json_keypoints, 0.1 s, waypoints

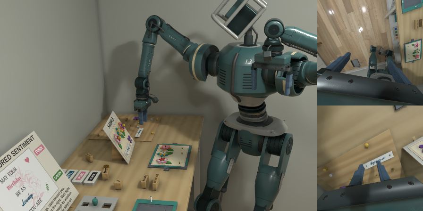R 180 -513 74, 1 -2 -100, 96 29 0, 37. L 319 240 408, 0 0 -100, 0 -100 0, 110. Base. Camera 1506 762 790, -71 -62 -33, -65 76 -4
{"right": {"points": [178.9, -510.4, 194.3, 152.8, -521.2, 74.3, 207.5, -504.9, 74.5]}, "left": {"points": [318.7, 239.7, 527.7, 318.9, 174.6, 407.8, 318.6, 304.6, 407.6]}, "base": [0.0, 0.0, 0.000]}

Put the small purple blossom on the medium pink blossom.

{"right": {"points": [214.1, -571.2, 194.2, 190.5, -589.6, 74.6, 237.6, -557.3, 73.9]}, "left": {"points": [318.6, 239.2, 528.0, 318.8, 174.1, 408.0, 318.6, 304.1, 407.9]}, "base": [-0.1, -0.3, 0.000]}
